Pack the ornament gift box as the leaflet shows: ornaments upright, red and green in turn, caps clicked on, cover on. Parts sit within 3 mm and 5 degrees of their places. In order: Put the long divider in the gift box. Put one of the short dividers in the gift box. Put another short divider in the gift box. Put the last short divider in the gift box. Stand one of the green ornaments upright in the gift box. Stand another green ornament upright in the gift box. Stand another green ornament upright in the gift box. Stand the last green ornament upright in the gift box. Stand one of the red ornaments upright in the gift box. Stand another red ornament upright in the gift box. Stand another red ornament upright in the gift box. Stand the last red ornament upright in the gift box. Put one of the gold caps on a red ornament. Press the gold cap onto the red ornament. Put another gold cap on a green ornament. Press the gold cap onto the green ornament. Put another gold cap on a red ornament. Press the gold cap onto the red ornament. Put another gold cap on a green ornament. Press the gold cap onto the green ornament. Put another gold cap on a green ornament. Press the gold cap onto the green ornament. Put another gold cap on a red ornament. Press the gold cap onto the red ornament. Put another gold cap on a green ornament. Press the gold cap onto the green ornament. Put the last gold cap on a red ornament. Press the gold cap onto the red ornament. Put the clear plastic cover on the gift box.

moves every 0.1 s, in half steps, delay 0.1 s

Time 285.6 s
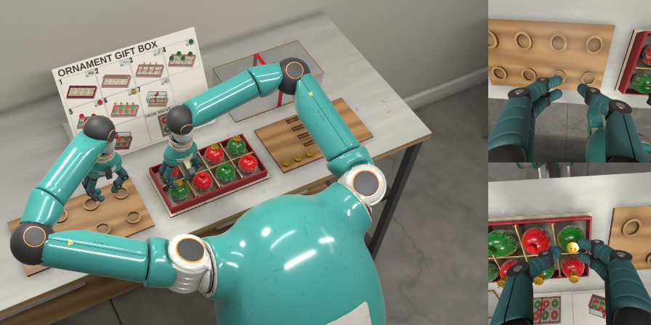C552 R476864519498600499412498453024t500479645i512520646m488520646e545793550 L428853500496600500588504547023t500521645i512481646m488481647e405805431

R512504507e510502507
R507514504e504504505
R502520501
R500516500i500500501
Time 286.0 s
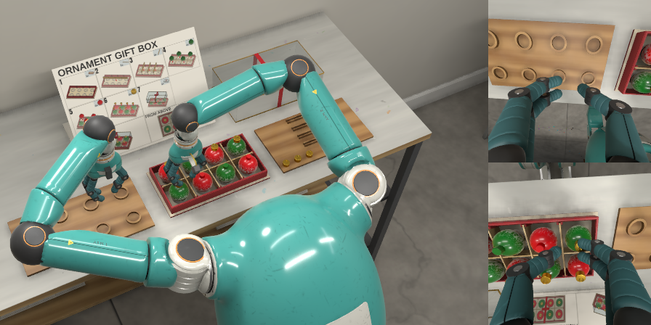C552 R478865520498600499412498453023t500479645i512520646m488519646e546794551 L428854500496600500588504547023t500521645i512481646m488481647e405805431

R501512503m500501501
R502502501i500502502m500502502
R500492500
R489494494
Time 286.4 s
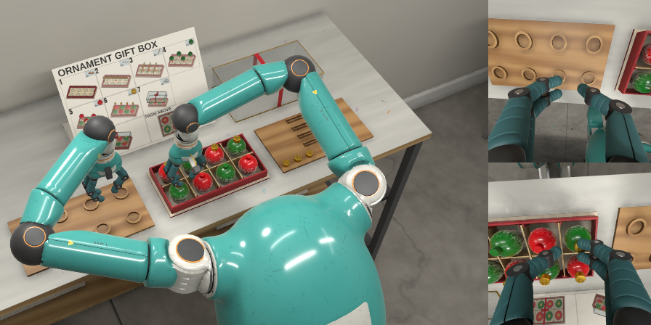C552 R478865520498600499412497453023t500479645i512520646m488520646e546794551 L428854500496600500588504547023t500521645i512481646m488481647e405805431

R479502489
R481514490i500499500
R489522494t500503500i500494499m500494499
R496520498t500504500
